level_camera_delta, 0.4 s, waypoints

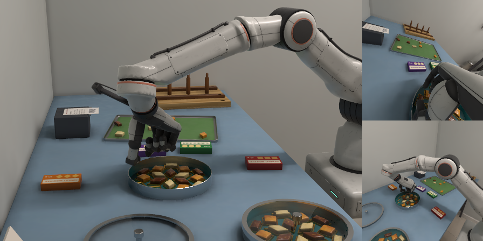R -102 486 1203, -19 98 9, 47 1 88, 23, tips 24 35 154, 24 97 156, 9 62 103, -14 57 90, -31 57 80. Base. Camera 526, 0 30 96, 100 0 0

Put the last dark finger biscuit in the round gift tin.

R487441546498481496502t500499500i500502500m500500503r500500504l502498505 B500500500
